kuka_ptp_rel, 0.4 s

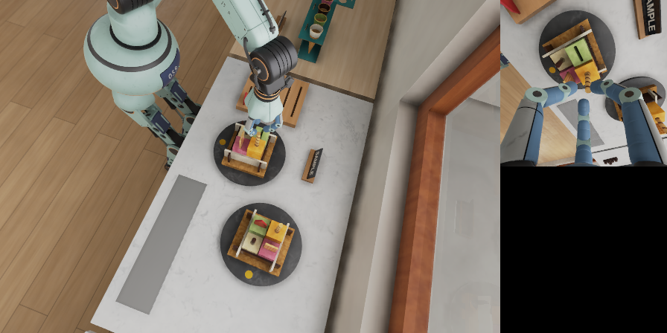R joints 26 27 86 4 61 26, 478 -239 1028, -1 0 -100, 58 -81 -1, 23, tips 0 -19 147, 17 10 146, -17 10 147. Torso joints 281. Base. Camera 556 -676 1734, -8 40 -91, 94 34 7

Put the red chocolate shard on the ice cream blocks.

PTP_REL {A1 -5.83, A2 -0.35, A3 2.14, A4 -5.80, A5 5.96, A6 -20.70}
